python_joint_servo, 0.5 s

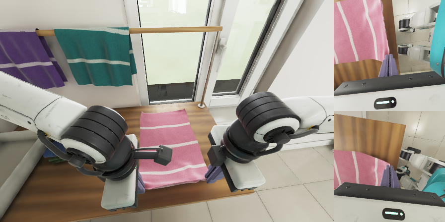R joints 97 45 -93 138 -87 83 -5, 297 -128 73, 3 8 -100, -99 -12 -4, 2. L joints 114 29 -107 138 -83 68 23, 271 75 71, 4 -7 -100, -99 -13 -3, 2. Torso joints 271. Base. Head 0 42. Camera 154 0 466, 74 0 -67, 0 -100 0
right.servo_j([1.692, 0.793, -1.625, 2.402, -1.521, 1.454, -0.085])
right.gripper.move(0.002)
left.servo_j([1.981, 0.506, -1.874, 2.405, -1.455, 1.192, 0.393])
left.gripper.move(0.002)
torso.move(0.271)
base.move(0.000, 0.000, 0.000)
head.move(0.000, 0.734)

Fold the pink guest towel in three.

right.servo_j([1.778, 0.796, -1.533, 2.377, -1.333, 1.520, -0.105])
right.gripper.move(0.000)
left.servo_j([2.049, 0.535, -1.758, 2.382, -1.266, 1.265, 0.324])
left.gripper.move(0.000)
head.move(-0.002, 0.733)
